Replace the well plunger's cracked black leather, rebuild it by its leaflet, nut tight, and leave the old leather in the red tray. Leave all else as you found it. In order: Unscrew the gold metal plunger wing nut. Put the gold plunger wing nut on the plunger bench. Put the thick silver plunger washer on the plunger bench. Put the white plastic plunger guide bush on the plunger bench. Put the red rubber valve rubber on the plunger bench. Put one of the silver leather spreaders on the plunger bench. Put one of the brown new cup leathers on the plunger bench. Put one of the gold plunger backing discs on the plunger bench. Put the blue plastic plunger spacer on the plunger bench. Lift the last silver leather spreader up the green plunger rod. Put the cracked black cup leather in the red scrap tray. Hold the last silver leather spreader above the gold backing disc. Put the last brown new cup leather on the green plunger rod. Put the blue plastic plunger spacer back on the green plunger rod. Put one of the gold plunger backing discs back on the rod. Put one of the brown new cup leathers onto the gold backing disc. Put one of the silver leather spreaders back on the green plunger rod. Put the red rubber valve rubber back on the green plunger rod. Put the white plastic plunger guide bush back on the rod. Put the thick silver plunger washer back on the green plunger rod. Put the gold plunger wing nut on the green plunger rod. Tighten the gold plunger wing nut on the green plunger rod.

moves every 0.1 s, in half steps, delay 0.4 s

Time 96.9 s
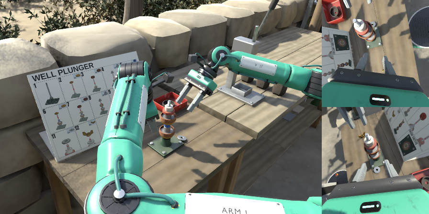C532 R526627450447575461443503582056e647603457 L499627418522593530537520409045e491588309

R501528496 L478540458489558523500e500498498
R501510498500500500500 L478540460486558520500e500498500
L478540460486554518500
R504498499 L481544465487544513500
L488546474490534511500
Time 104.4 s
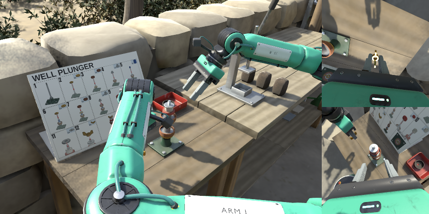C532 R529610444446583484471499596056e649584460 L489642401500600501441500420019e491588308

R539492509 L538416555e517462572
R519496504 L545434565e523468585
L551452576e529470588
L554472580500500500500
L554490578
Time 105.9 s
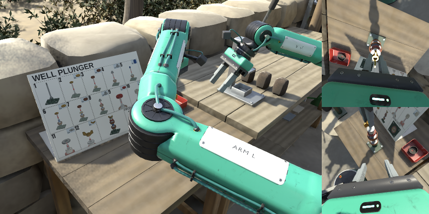C532 R553605451446583484471500596056e671584469 L512612438500600500440500420019e502574347

L499514496
L501516498
L502516500
L502512500
L501506498
hold
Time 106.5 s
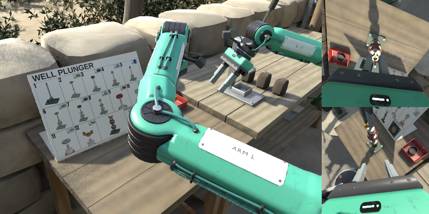C532 R553605452446583484471500596056e671584468 L512614438500600500440500420019e502575347

R502498500
hold
L502500500500500500515
hold
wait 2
L504498499500500500521
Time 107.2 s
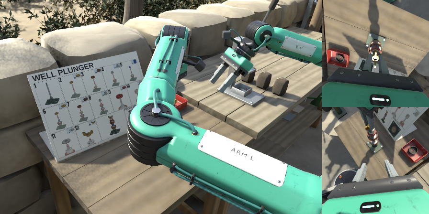C532 R553605452446583484471500596056e671584468 L512616438500600500440500420019e502577346

L506496507
L504492518
L498492533
L494494545
L504496544e530490546
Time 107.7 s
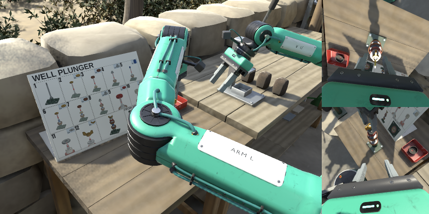C532 R553605452446583484471500596056e671584468 L512616438500600500440500420055e502577347

L519498537
L536496522
L549498507
L550498486
L544498469
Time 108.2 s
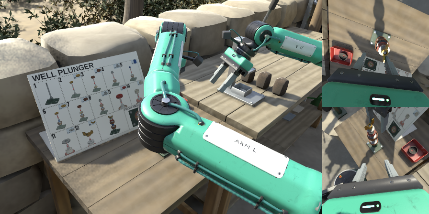C532 R553605452446583484471500596056e671584468 L512616447500600499440499420056e507576355

L531498458
L511498452
L488498458
L472500470
L460500489
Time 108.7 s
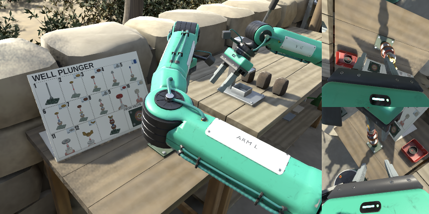C532 R553605452446583484471500596056e671584468 L522615447499600500440499420055e507576356

L454498505
L459498524e512496524
L468498537e521490534
L490500544
L510500541
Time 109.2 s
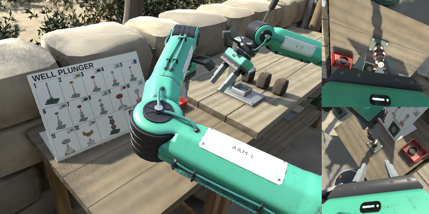C532 R553605452446583484471500596056e671584468 L518616439500600500440500420055e503577348

L532496529
L545496514
L550498494
L550498476
L536498462
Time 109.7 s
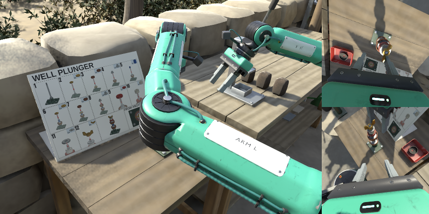C532 R552605452446583484471500596056e671584468 L512616448500600499440499420056e507575356

L520498454
L497498455
L477498464
L462498480
L454498499e500496498
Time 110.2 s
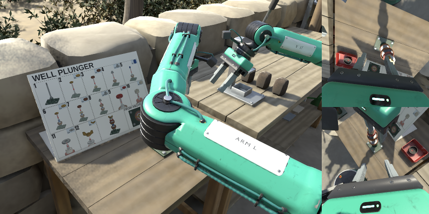C532 R553605452446583484471500596056e671584469 L522616447499600500440500420055e506576355

L455498517
L465498533
L483500541
L502500543
L522498534
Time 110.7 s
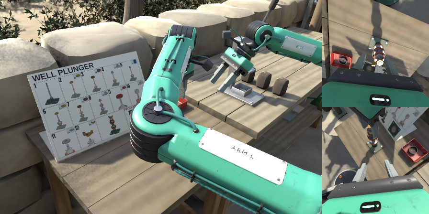C532 R553605452446583484471500596056e671584469 L517616439500600500440500420055e503577348

L538498522
L550498502
L552498485
L543498467e487500479
L528496454
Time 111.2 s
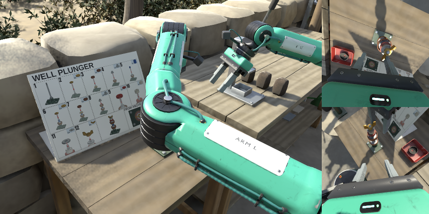C532 R552605452447583484471500596056e671584468 L512616448500600499440500420056e508576357

L505496453
L484498461
L467500475
L456500490
L455500511
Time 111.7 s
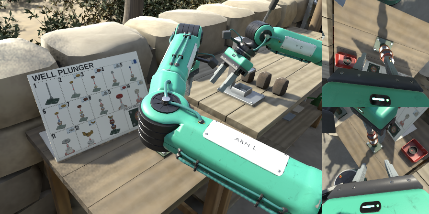C532 R553605452446583484471500596056e671584469 L523616444499600500440500420055e506576354

L461498526
L476498539
L492500545
L516500539
L533498527e522494532
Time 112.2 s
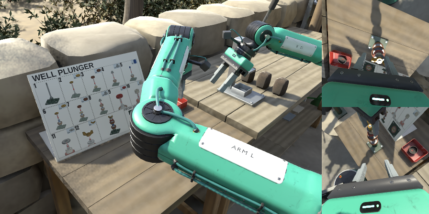C532 R553605452446583484471500596056e671584469 L515616440500600500440500420055e503577349

L547498509
L551496490
L547496472
L535498459
L514498454
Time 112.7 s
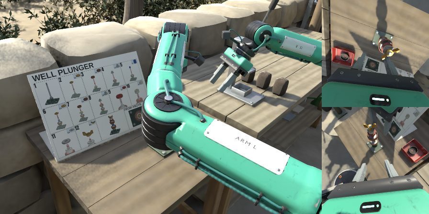C532 R552605452447583484471500596056e671584469 L513617449500600499440499420056e508576358

L494498456
L474498469
L461498483
L453498503e502494501
L456498521
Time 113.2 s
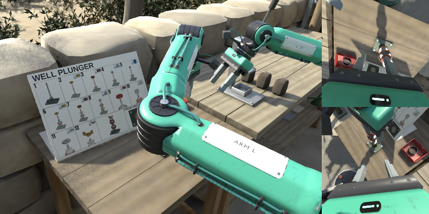C532 R553605452446583484471500596056e671584469 L524617444499600500440500420055e505577352

L470498536
L483500541
L494500528
hold
hold
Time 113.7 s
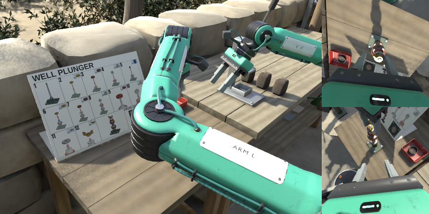C532 R553605451446583484471500596056e671584468 L514617441500600500440500420056e503577349

hold
L504498493
L506498482
L507500468
L509502459
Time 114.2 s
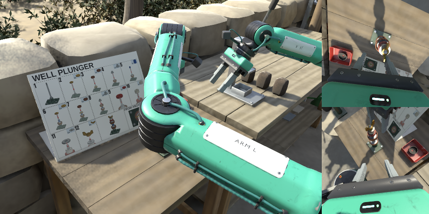C532 R553605451446583484471500596056e671584468 L511617446500600499440499420056e506576355

L506502464
L504500474
L505498486
hold
hold
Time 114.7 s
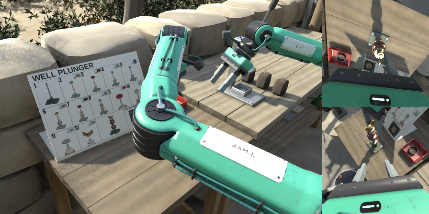C532 R553605452446583484471500596056e671584468 L512617441499600500440500420055e503577349

L502498500500500500460
L501498498500500500460
L501498498500500500462
hold
hold
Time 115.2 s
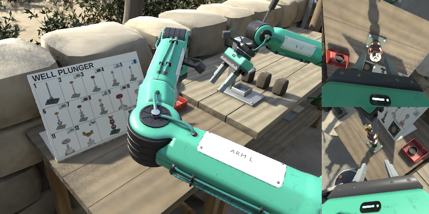C532 R553605452446583484471500596056e671584468 L513618438500600500440500420055e502578346

hold
L502498500500506500500
L502498500500544500500
L502498500500586502500e503496505
L502498500500606502500
L502498501500610502500
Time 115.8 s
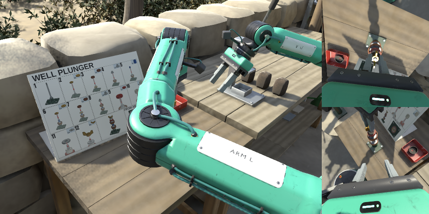C532 R553605452446583484471500596056e671584468 L512618437500600500440500420020e502578346

L504498501500610500500
L506498499500610500500e502504508
L506498499502610500500
L506498499502612500500e501500506
L506498499500612500500
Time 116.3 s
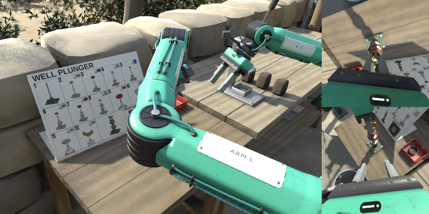C532 R553605451446583484471500596056e671584468 L512618437499600500402499478020e502578346

L506498499500604502500
L506498499500568500500
hold
L506498499500510500500
L506498499500506500500
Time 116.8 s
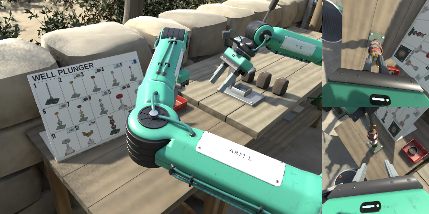C532 R552605451447583484471500596056e671583469 L512618438500600500422500562019e501578346

hold
L506498499500504500540
L506498499500504500540
L506498499500504500538
hold
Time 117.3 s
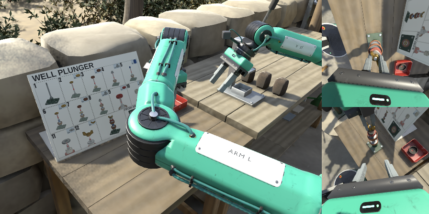C532 R553605452446583484471500596056e671583469 L512618438499600500451500587020e501579347

L501496498
L501488498
L501474498500500500536
L504456499
L504440499
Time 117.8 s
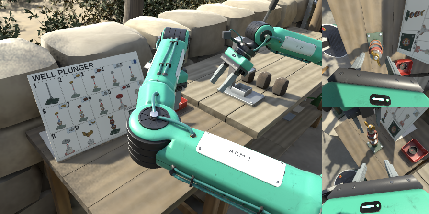C532 R553605452446583484471500596056e671583469 L513618438499600500453500588064e501579347

L504430499
L504430499e513456511
L504444499e512454505
L501464498e509466504
L501482498
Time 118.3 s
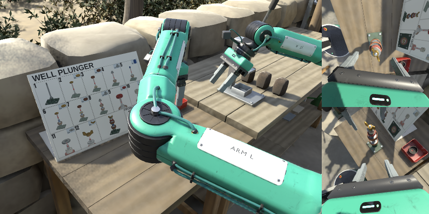C532 R553605452446583484471500596056e671583469 L512610438499600500453500588100e502576347

hold
hold
hold
hold
hold
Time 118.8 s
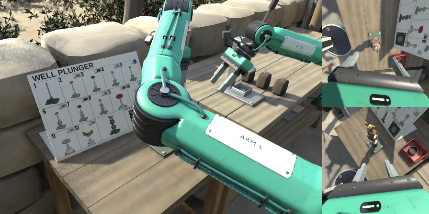C532 R553605452446583484471500596056e671584469 L513598438499600500453500588100e504566348

L501500498
hold
hold
hold
hold
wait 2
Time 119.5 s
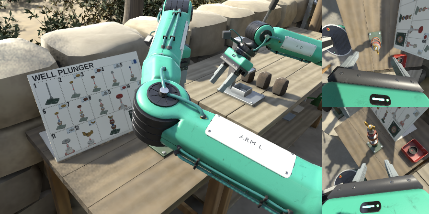C532 R553605452446583484471500596056e671584469 L512598438499600500453500588100e504567348

hold
hold
hold
hold
hold
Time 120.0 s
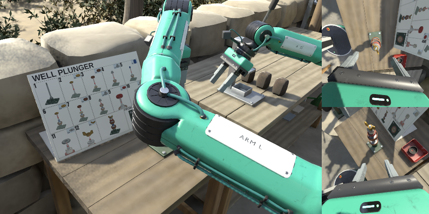C532 R553605452446583484471500596056e671584469 L512598438499600500453500588100e504567348

hold
hold
hold
hold
hold
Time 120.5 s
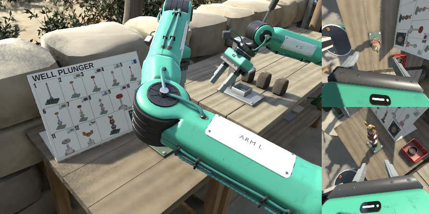C532 R553605452446583484471500596056e671584469 L512598438499600500453500588100e504567348

done
